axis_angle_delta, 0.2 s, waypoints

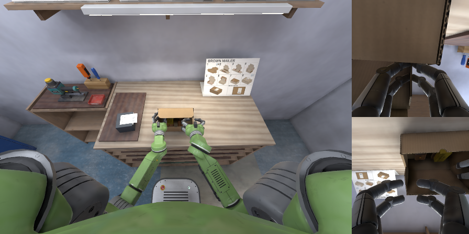R 455 -95 177, 84 0 -54, 0 100 0, 24, tips 18 -20 131, 18 20 130, -18 20 131, -18 -20 131. L 547 110 113, 98 8 -16, -9 99 -5, 0, tips 19 7 146, 18 -5 145, -18 -5 145, -18 7 146. Base. Head 0 57. Camera 94 0 778, 55 0 -84, 0 -100 0

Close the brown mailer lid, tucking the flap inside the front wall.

right position: 2.4 1.9 2.9; rotation: 0.00 1.00 0.02 13.0; gripper: 2.4; thumb: 0.0 -0.1 0.0; index: 0.0 0.0 0.0; middle: 0.0 0.0 0.0; ring: 0.0 -0.1 0.0
left position: 0.0 0.0 0.0; rotation: -0.99 -0.07 -0.08 0.4; gripper: 0.0; thumb: 0.0 -2.8 -1.8; index: 0.0 3.4 -2.5; middle: 0.0 4.1 -3.3; ring: 0.0 -3.7 -2.6
base: 0.0 0.0 0.0
head: 0.0 -0.1
